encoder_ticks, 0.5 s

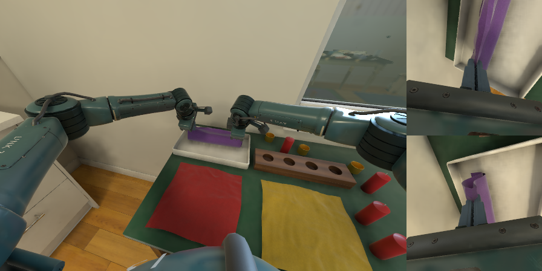R joints 92 12 -101 72 -113 68 -18, 628 -35 94, 49 -3 -87, -87 8 -49, 2. L joints 89 32 -97 78 69 -61 -42, 647 164 95, 50 -5 -87, -86 7 -50, 2. Torso joints 316. Base. Camera 114 16 485, 77 15 -62, 19 -98 0
3090,2181,894,2862,759,2824,1849,2,3060,2409,948,2935,2831,1355,1574,2,316,0,0,2048

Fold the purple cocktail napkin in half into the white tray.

3088,2186,890,2879,752,2824,1863,0,3055,2416,945,2951,2822,1356,1586,5,316,0,0,2048
